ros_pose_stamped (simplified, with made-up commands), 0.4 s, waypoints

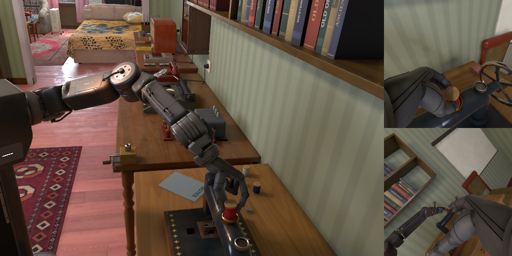R 407 -38 424, -3 100 -4, 100 3 -4, 81, tips 13 -10 103, 18 89 104, 3 90 105, -11 90 102, -24 88 86. L 755 340 269, 40 -35 -85, -67 -74 0, 20, tips 11 -22 104, 20 -55 105, 6 -54 105, -9 -36 47, -18 -35 43. Camera 1065 -144 741, -61 66 -44, 72 69 5
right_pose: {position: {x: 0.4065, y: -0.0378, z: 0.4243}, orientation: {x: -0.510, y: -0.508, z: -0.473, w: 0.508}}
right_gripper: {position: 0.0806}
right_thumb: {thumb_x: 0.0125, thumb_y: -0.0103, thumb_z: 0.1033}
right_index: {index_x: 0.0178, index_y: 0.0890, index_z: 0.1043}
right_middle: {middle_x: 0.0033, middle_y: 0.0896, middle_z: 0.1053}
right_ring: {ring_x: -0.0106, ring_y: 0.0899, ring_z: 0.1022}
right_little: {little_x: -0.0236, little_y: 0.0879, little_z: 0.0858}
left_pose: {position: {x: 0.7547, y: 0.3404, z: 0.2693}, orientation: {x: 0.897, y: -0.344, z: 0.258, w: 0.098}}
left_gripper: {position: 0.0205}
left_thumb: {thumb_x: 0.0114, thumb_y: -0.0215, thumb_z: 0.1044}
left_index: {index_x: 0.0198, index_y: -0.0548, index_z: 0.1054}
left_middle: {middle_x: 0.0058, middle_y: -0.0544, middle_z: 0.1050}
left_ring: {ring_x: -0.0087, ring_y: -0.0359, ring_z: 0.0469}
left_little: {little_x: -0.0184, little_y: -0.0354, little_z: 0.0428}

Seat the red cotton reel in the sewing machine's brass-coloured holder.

right_pose: {position: {x: 0.4069, y: -0.0380, z: 0.4242}, orientation: {x: -0.510, y: -0.508, z: -0.473, w: 0.508}}
left_pose: {position: {x: 0.7555, y: 0.3407, z: 0.2674}, orientation: {x: 0.901, y: -0.345, z: 0.245, w: 0.094}}
left_gripper: {position: 0.0054}
left_thumb: {thumb_x: 0.0126, thumb_y: -0.0376, thumb_z: 0.1002}
left_index: {index_x: 0.0183, index_y: -0.0458, index_z: 0.1029}
left_middle: {middle_x: 0.0056, middle_y: -0.0481, middle_z: 0.1027}
left_ring: {ring_x: -0.0090, ring_y: -0.0353, ring_z: 0.0475}
left_little: {little_x: -0.0181, little_y: -0.0354, little_z: 0.0429}
